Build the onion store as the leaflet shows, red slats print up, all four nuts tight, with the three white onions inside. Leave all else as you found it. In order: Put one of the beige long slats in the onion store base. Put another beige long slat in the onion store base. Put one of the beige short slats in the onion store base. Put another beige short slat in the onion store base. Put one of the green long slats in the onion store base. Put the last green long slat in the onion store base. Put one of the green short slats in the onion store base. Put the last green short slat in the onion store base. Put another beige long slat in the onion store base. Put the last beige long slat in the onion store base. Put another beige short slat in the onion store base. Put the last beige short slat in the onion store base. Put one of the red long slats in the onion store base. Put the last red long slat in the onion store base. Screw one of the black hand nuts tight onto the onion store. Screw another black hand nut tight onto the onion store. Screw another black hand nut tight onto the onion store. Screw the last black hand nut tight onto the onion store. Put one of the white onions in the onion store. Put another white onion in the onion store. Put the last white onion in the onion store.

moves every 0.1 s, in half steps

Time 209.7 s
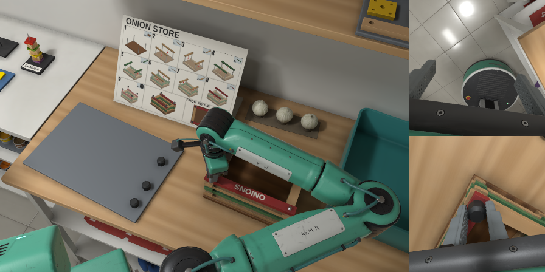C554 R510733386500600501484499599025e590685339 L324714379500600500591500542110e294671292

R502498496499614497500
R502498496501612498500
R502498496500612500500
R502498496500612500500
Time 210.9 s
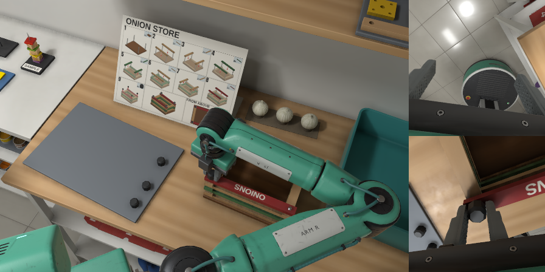C554 R511733386500600501576501435025e590685338 L324714380500600500591500542110e294671292

R500498496498612499500
R500498496498612499500
R500498496498612499500
R499498497498606499500e497506507 Le499502502
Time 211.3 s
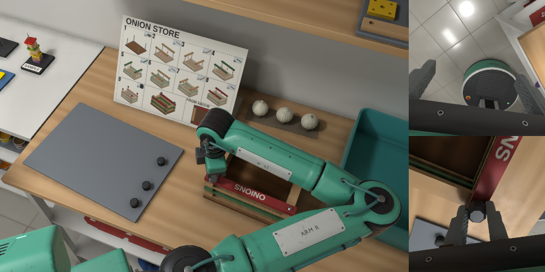C554 R511733386500600501515501401025e590684338 L324714380500600500591500542110e294671292

R499498497498568499500
R499498497498528499500
hold
hold
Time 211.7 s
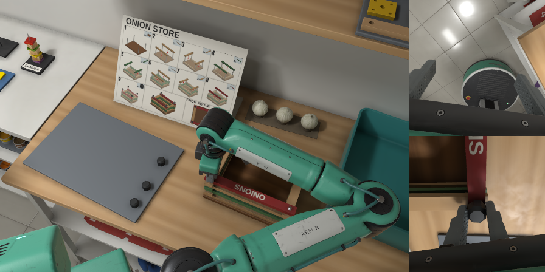C554 R511733386500600500474500403025e590685339 L324714380500600500591500542110e294671292

R499498497500488500510
R499498497500474500508
R499498497500440500500
R499498497500408500500
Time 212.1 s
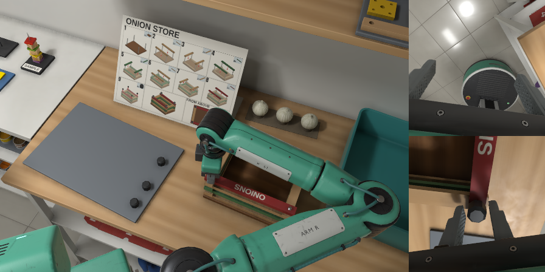C554 R511733386500600501487501401033e590685339 L324714380500600500591500542110e294671292

R501498498500392500500
R501498498500388500500
R500498496500386500500
R499498497500386500500
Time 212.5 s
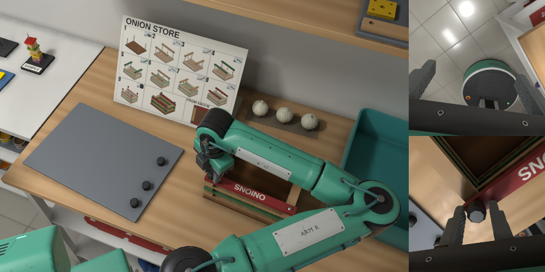C554 R511733386500600500568500427033e590685339 L324714380500600500591500542110e294671292

R499498497500388500500
R499498497500388500500
R499498497499388502500
R501498498499388502500e498506504
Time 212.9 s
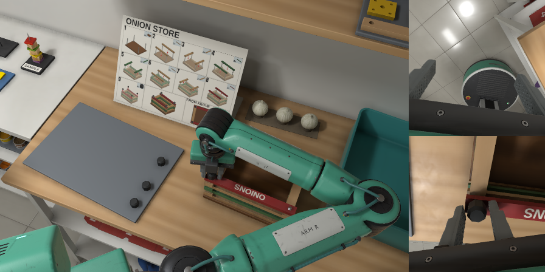C554 R510733386500600500600500499033e590684339 L324714380500600500591500542110e294671292

R501498498500386500500
R501498498500386500500
R499498497500388500500
R499498497499388502500
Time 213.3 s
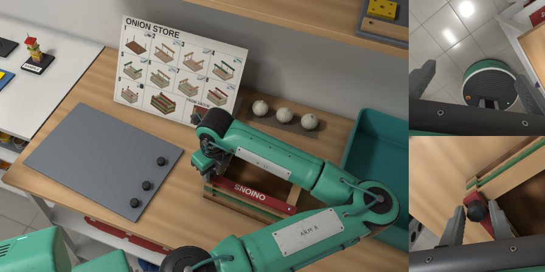C554 R511733386500600500569500572033e590685339 L324714380500600500591500542110e294671292

R499498497499386502500
R501498498500386500500
R501498498502388501500
R499498497499388502500
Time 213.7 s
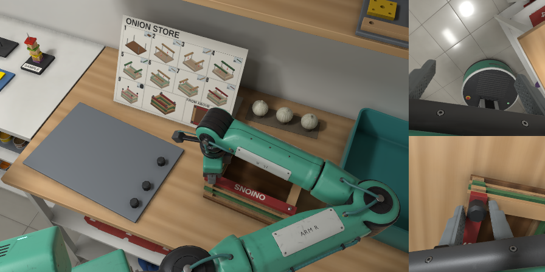C554 R511733386500600500495500600033e590685339 L324714380500600500591500542110e294671292

R499498497499388502500
R499498497500388500500
R499498497500386500500
R499498497500386500500
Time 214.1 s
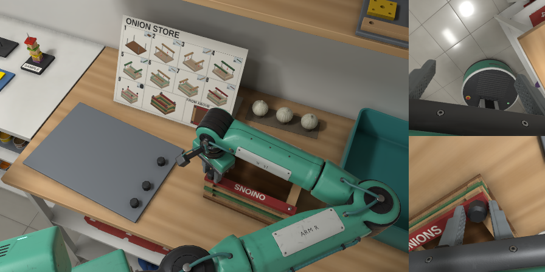C554 R511733386500600500424500565033e590684339 L324714380500600500591500542110e294671292

R501498498499388502500e498508504 Le499500502
R501498498499388502500
R499496497502388501500
R499500497500388500500
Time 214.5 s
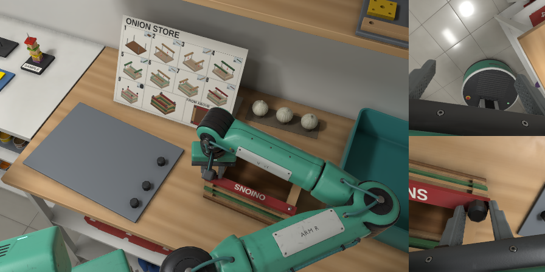C554 R511733386500600500401500490033e590685339 L324714380500600500591500542110e294671292

R499498497500386500500
R499498497500394500500
R499498497500432500500
R501498498500474500500
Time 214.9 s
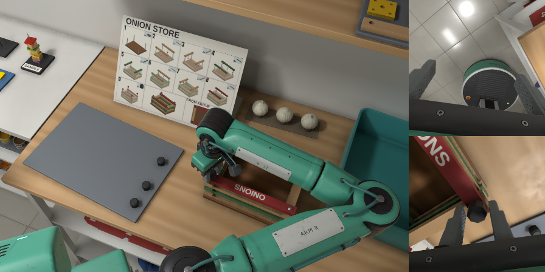C554 R511733386500600500430500429033e590685339 L324714380500600500591500542110e294671292

hold
hold
R499498497500508500467
R499498497500522500500
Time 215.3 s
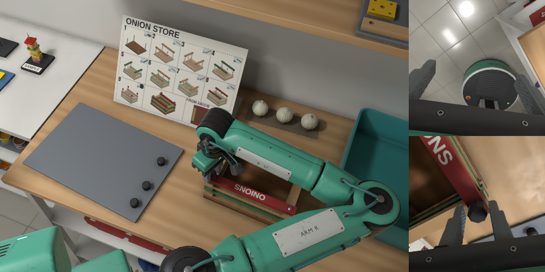C554 R511733386500600500430500429033e590685339 L324714380500600500591500542110e294671292

R499498497500556500500
R499498497501590498500
R499498497501610498500
R499498497500614500500
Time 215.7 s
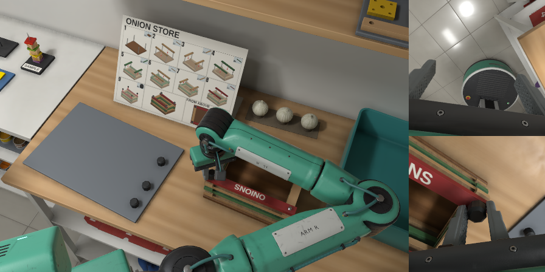C554 R511733386500600500403500477025e590685339 L324714380500600500591500542110e294671292

R501498498500614500500
R501498498501612498500
R501498498501612498500
R501498498501614498500
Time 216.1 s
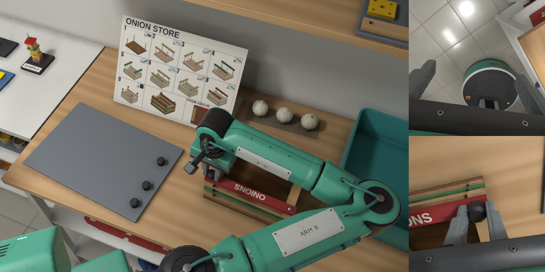C554 R511733386500600500416500555025e590684339 L324714379500600500591500542110e294671292

R501498498501614498500
R501498498501614498500
R501498498501614498500
R501498498501612498500
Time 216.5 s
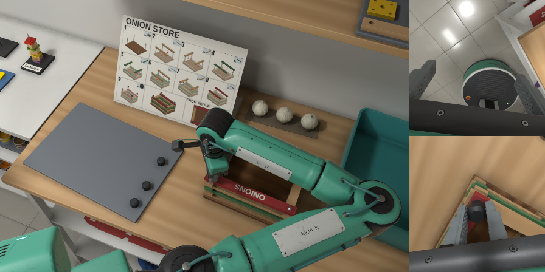C554 R511733386499600500483499599025e590684338 L324714379500600500591500542110e294671292

R502498496499612497500e498506508
R502498496499614497500
R502498496499614497500
R502498496501612498500
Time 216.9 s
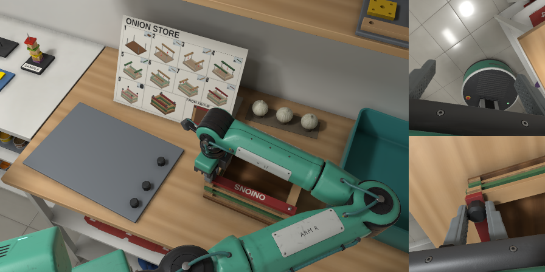C554 R511733386500600500560500580025e590684338 L324714380500600500591500542110e295672292

R502498496501612498500
R502498496501614498500
R502498496501614498500
R500498496499614497500
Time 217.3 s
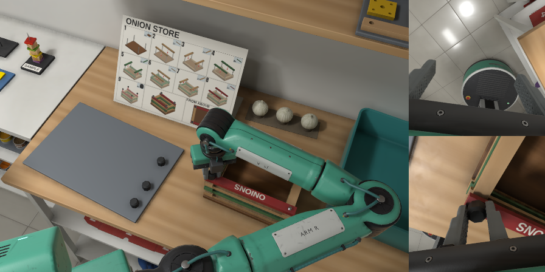C554 R511733386500600501598500521025e590684338 L324714380500600500591500542110e295672292

R500498496499612497500
R500498496499612497500
R500498496499614497500
R500498496499614497500e497508507 Le499502502
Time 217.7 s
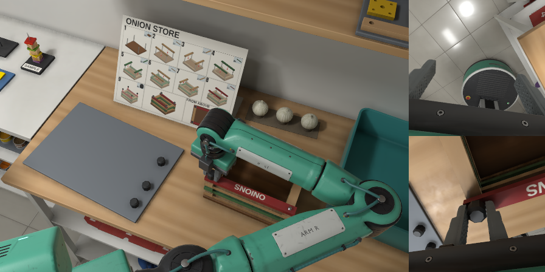C554 R511733386499600501576501435025e590684338 L324714380500600500591500542110e295672292

R500498496499614497500
R500498496499612497500
R500498496499612497500
R500498496498606499500
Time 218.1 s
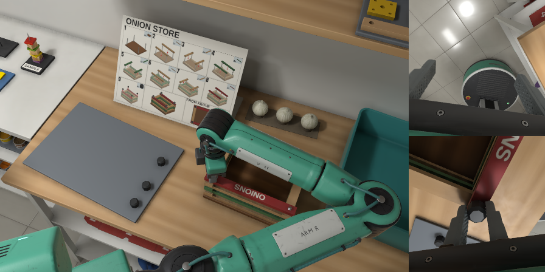C554 R511733386500600501506501400025e590684338 L324714380500600500591500542110e295672292

R499498497498568499500
R499498497498526499500
hold
hold
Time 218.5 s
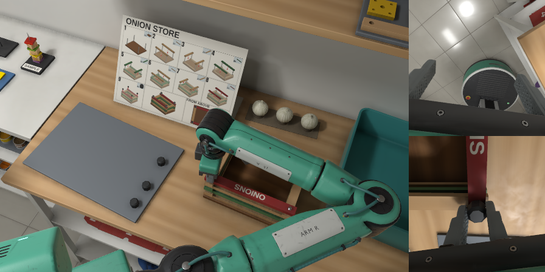C554 R511733386500600501475501403025e590684339 L324714379500600500591500542110e295672292

R499498497498490499510
R499498497497476501508
R499498497497440501500
R501498498500406500500
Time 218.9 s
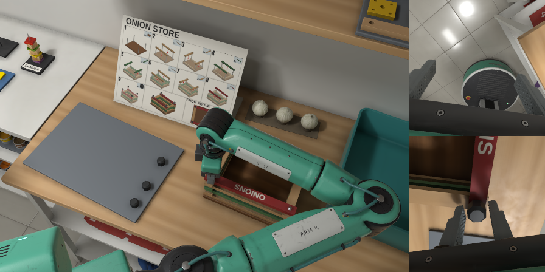C554 R511733386500600500496500400033e590684339 L324714380500600500591500542110e295672292

R502498496500388500500
R502498496500386500500
R499498497500386500500
R499498497499386502500
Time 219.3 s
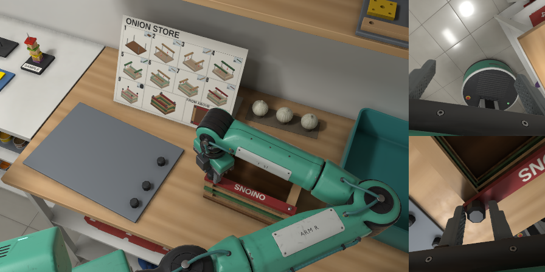C554 R511733386501600500570500428033e590684339 L324714379500600500591500542110e295672292

R499500497499384502500
R501498498502384501500
R499498497502384501500
R499498497500386500500
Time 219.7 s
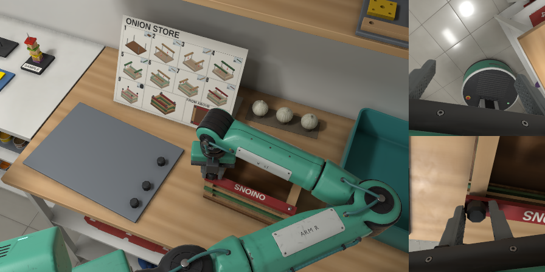C554 R511733386500600501600500493033e590684338 L324714380500600500591500542110e295672292

R499498497500386500500
R501498498499386502500
R501498498499384502500
R499498497500384500500e499506506
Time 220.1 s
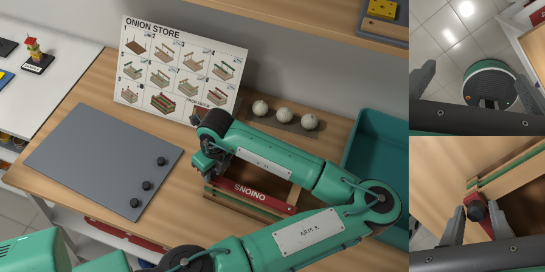C554 R511733386500600500565500576033e590683338 L324714380500600500591500542110e295672292

R499498497500386500500
R499498497500386500500
R499498497499386502500
R499498497499384502500
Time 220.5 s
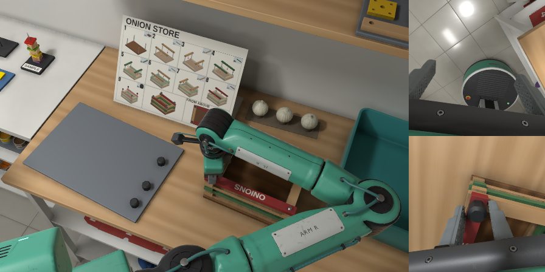C554 R511733386500600500489500599033e590684339 L324714380500600500591500542110e295672292

R501498498500384500500
R501498498500386500500
R499498497500386500500
R499498497499386502500
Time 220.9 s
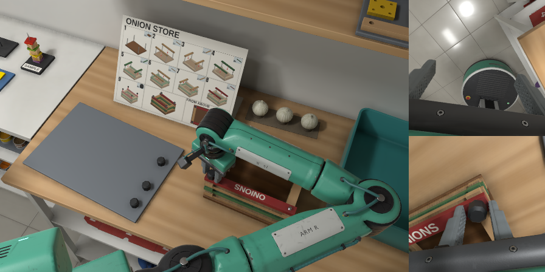C554 R511733386501600500426500567033e590684339 L324714380500600500591500542110e295672292

R499498497499384502500e498508504 Le499502502
R501498498500384500500
R499496497502384501500
R499498497500392500500
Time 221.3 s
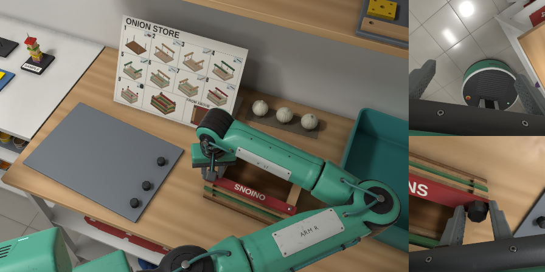C554 R511733386500600501402500480033e590684339 L324714380500600500591500542110e295672292

R499498497500432500500
R501498498500474500500
R501498498
hold
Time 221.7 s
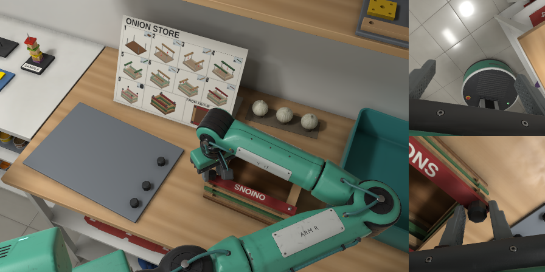C554 R511733386500600500413500451033e590684338 L324714380500600500591500542110e295672292

R499498497500500500467
hold
hold
hold
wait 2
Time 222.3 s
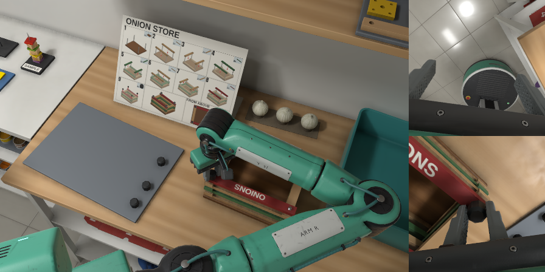C554 R511733386500600500413500451025e590684339 L324714380500600500591500542110e295672292

hold
hold
R499498497500508500500
R499498497500544500500
R499498497501582498500
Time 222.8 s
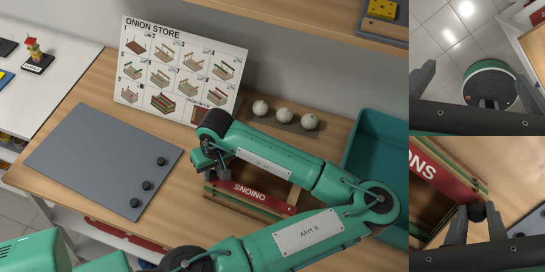C554 R511733386500600500407500462025e590684339 L324714380500600500591500542110e295672292

R501498498501604498500
R501498498501608498500
R501498498501608498500
R501498498501608498500
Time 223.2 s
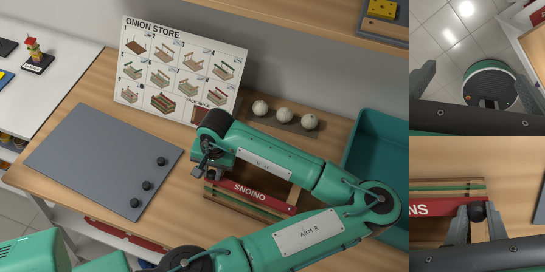C554 R511733386500600500407499536025e590684338 L324714379500600500591500542110e295672292

R501498498499610497500
R501498498499610497500
R501498498499608497500
R501498498499608497500
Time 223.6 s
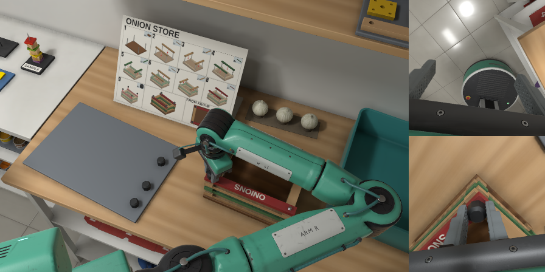C554 R511733386500600501459499591025e590683338 L324714379500600500591500542110e295672292

R502498496499608497500e497510507 Le499500502
R502498496499608497500
R502498496498608499500
R502498496498610499500
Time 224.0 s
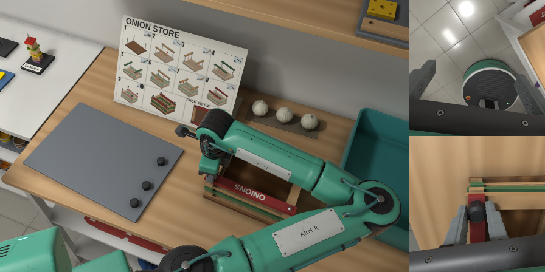C554 R511733386500600501535499593025e590684338 L324714380500600500591500542110e295672292

R502498496498610499500
R502498496498608499500
R502498496498608499500
R500500496498608499500
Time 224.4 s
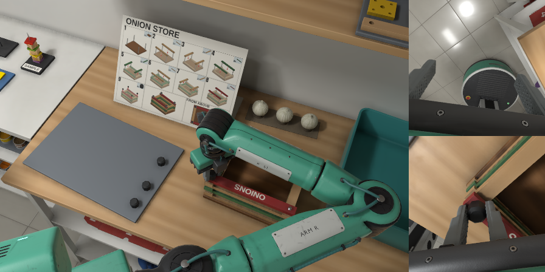C554 R511733386500600501591500541025e590684338 L324714380500600500591500542110e295672292

R500500496498610499500
R500500496498610499500
R500500496498608499500
R500500496501608498500
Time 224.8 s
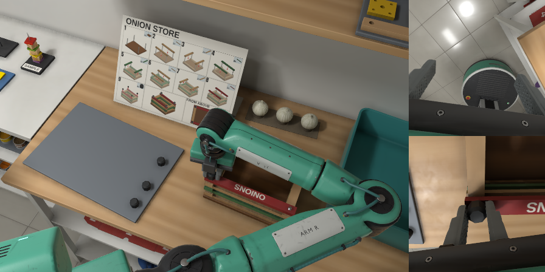C554 R511733386500600501594500465025e590684338 L324714380500600500591500542110e295672292

R500500496501608498500
R500500496498608499500
R500500496498610499500
R500500496498610499500
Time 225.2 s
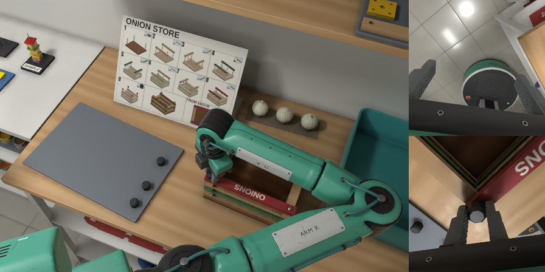C554 R511733386500600501542501409025e590683338 L324714380500600500591500542110e295672292

R500500496498610499500e498508510
R499500497498604499500
R501500498500568500500
R499498497500528500500
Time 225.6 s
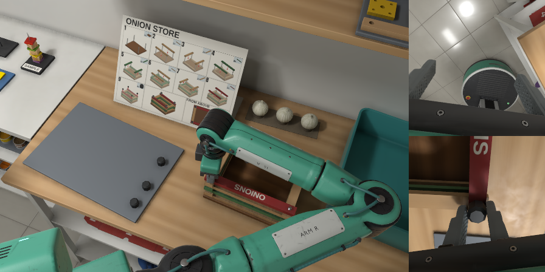C554 R511733386500600501481501402026e590684338 L324714379500600500591500542110e295672292

R499498497
hold
R499498497500500500510
R499498497500492500508
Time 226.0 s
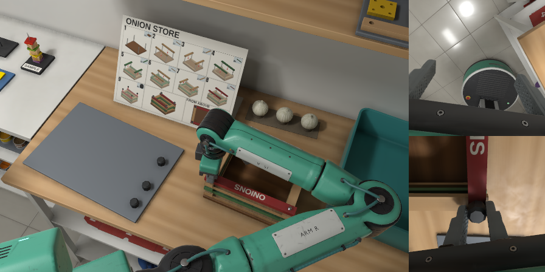C554 R511733386500600501476501403031e590684338 L324714380500600500591500542110e295672292

R499498497500478500500
R499498497500446500500
R501498498500416500500
R501498498500400500500
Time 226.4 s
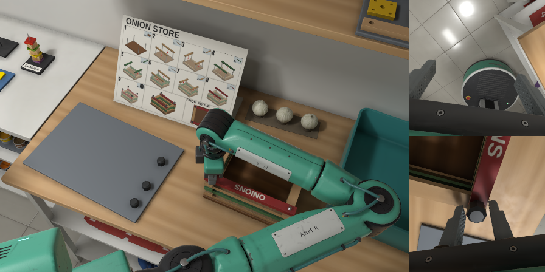C554 R511733386500600500511500401033e590684339 L324714380500600500591500542110e295672292

R499498497500398500500
R499498497500396500500
R499498497500396500500
R501498498500398500500
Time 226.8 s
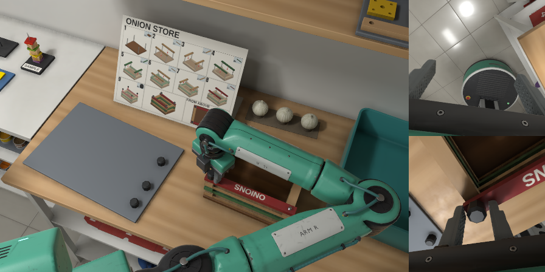C554 R511733386501600500576500435033e590684339 L324714380500600500591500542110e295672292

R499498497499398502500
R499498497499398502500
R499498497502404501500
R501498498502438501500
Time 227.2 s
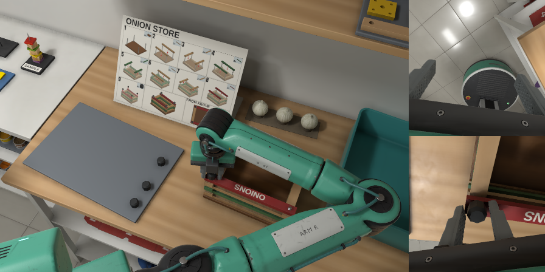C554 R511733386500600500600500501033e590683339 L324714380500600500591500542110e295672292

R502498496500476500500
R499498497500496500500
hold
R499498497500500500467
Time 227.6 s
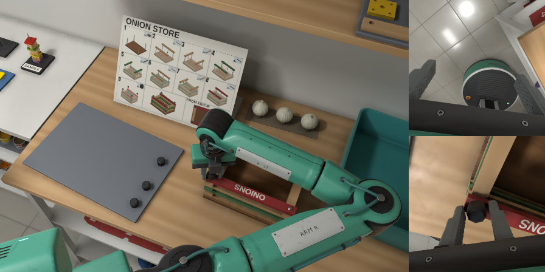C554 R511733386500600500599500512033e590683339 L324714380500600500591500542110e295672292

hold
hold
hold
R501498498500508500500
R501498498500544500500
